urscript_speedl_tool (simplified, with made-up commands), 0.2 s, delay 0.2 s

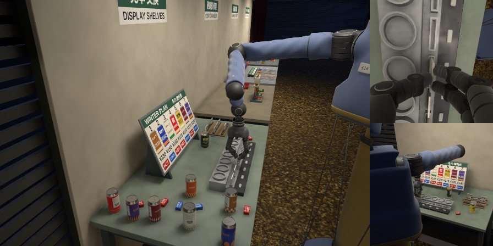R 275 693 1217, 5 100 -1, 94 -5 -34, 0, tips 0 -9 174, 15 11 176, -15 11 176. Base. Camera 797, -1 38 92, 100 1 0

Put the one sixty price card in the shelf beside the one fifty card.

speedl(in_tool([0.000, 0.004, 0.004, 0.00, 0.00, 0.00]), a=5)
rq_move(255)
set_thumb([0.000, 0.000, 0.000])
set_index([0.000, 0.000, 0.000])
set_middle([0.000, 0.000, 0.000])
set_base([0.000, 0.000, 0.00])
